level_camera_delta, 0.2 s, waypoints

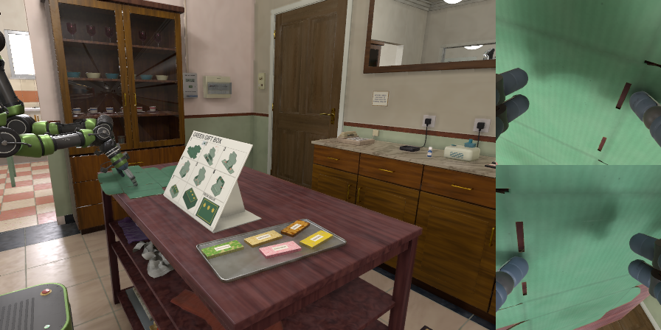R -545 396 1361, 12 82 55, -71 -32 62, 80, tips 0 -49 145, 12 48 147, -12 48 147. L -641 393 1496, 37 91 -16, -51 35 78, 81, tips 0 50 146, 12 -47 147, -12 -47 147. Base. Camera 431, 0 24 97, 100 -1 0

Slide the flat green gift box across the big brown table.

R468505480500504503501t500500500i500500500m500500500 L473507482497504500502t500501500i500500500m500500500 B500500500
